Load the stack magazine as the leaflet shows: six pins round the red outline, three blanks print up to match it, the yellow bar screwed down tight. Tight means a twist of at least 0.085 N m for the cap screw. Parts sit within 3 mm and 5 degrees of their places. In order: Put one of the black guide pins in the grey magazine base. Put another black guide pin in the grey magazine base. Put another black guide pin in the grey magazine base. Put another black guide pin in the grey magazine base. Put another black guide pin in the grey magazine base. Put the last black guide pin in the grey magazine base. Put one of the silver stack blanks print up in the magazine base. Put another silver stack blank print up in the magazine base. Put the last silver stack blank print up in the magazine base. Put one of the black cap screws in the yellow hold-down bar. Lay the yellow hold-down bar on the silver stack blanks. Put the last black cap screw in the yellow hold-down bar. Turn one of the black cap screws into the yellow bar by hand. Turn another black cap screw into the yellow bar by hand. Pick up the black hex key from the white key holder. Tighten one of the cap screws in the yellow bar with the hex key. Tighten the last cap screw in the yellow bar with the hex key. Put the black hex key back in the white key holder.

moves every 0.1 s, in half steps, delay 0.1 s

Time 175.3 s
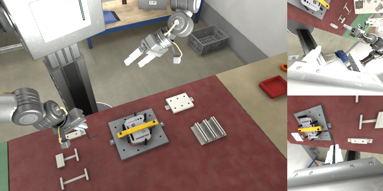C552 R444690358530591528414539468004e368604321 L493638396428567486450435442088e557594470

R487532480488560514500
R486534481488562511500
R487530480488560507500
R487530480488560504500
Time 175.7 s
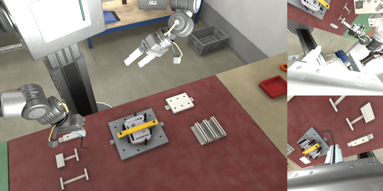C552 R441698353529596504405528512004e374607322 L493638396428567486450435442088e557594470

R487530480487562502500e544512505
R487530480487562500500e549508506
R487528480486562495500
R487528480485562494500
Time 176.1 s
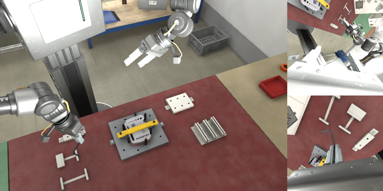C552 R439703349526596486416529546004e380609322 L493638396428567486450435442088e557594470

R485530484486560491500
R485526484483560488500
R480528487485556486500e573524525
R476534491488546487500e571516529
